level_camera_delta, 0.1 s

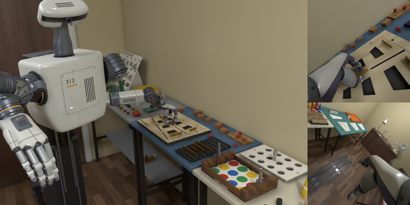R -290 382 634, 0 100 0, 76 0 -65, 96, tips 15 -12 123, 21 106 124, 4 106 125, -13 107 122, -28 104 102. L 68 718 1647, 9 100 -1, -86 8 -51, 15, tips 14 -32 123, 24 -63 126, 7 -62 124, -10 -41 58, -22 -41 53. Base. Camera 751, -2 34 94, 100 5 0

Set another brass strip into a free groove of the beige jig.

R500500500 L500500500500500500499t501500501i499501499m499501501r500500504l500501504 B500500500
